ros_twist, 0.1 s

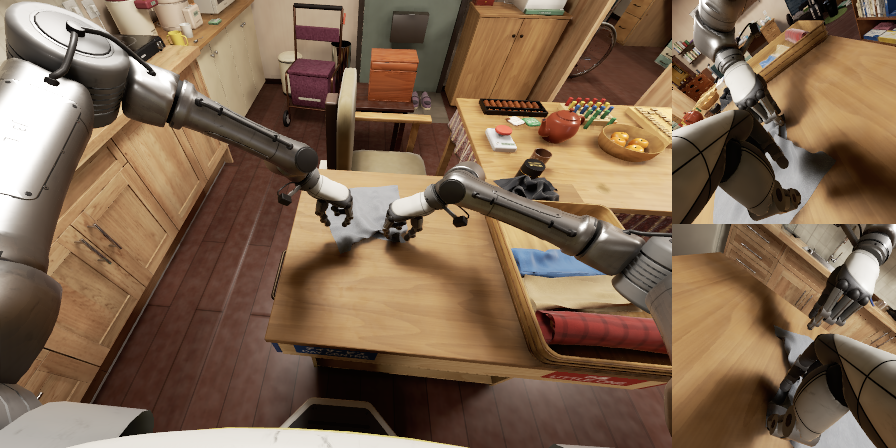R 598 -138 25, -1 0 -100, 7 100 0, 18, tips 15 26 134, 16 75 135, 6 47 80, -11 43 71. L 604 36 63, 1 -3 -100, -4 100 -3, 16, tips 15 -28 135, 16 -74 136, 7 -47 80, -11 -43 72. Base. Camera 133 4 638, 63 4 -78, 7 -100 0

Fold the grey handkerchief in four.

right_twist: {linear: {x: 0.001, y: -0.012, z: 0.036}, angular: {x: 0.00, y: 0.00, z: 0.00}}
right_gripper: {position: 0.018}
right_thumb: {thumb_x: 0.000, thumb_y: 0.000, thumb_z: 0.000}
right_index: {index_x: 0.000, index_y: 0.000, index_z: 0.000}
right_middle: {middle_x: 0.000, middle_y: 0.000, middle_z: 0.000}
right_ring: {ring_x: 0.000, ring_y: 0.000, ring_z: 0.000}
left_twist: {linear: {x: 0.000, y: 0.000, z: 0.000}, angular: {x: 0.00, y: 0.00, z: 0.00}}
left_gripper: {position: 0.017}
left_thumb: {thumb_x: 0.000, thumb_y: 0.000, thumb_z: 0.000}
left_index: {index_x: 0.000, index_y: 0.000, index_z: 0.000}
left_middle: {middle_x: 0.000, middle_y: 0.000, middle_z: 0.000}
left_ring: {ring_x: 0.000, ring_y: 0.000, ring_z: 0.000}
cmd_vel: {linear: {x: 0.000, y: 0.000}, angular: {z: 0.00}}
